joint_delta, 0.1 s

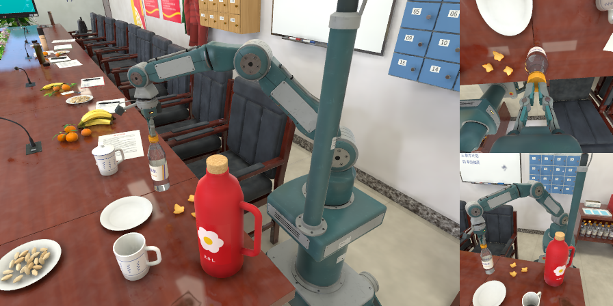R joints -46 40 66 0 75 136, 451 441 244, -1 0 -100, 100 -2 -1, 6. Base. Camera -476 666 694, 74 -43 -51, -51 -86 -2

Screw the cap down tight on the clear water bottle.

R514442564537431478522 B500500500
